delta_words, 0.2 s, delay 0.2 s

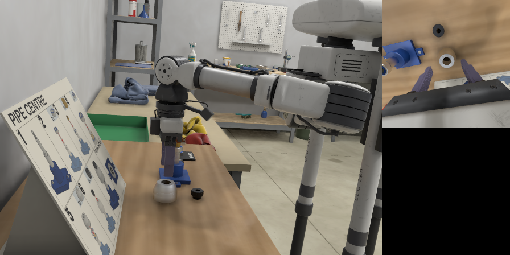R -32 304 895, 0 100 0, 15 0 -99, 70. Base. Camera 386, 2 23 97, 100 -8 0

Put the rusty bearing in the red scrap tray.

R right 7 up 73 away 50 tipaway 0
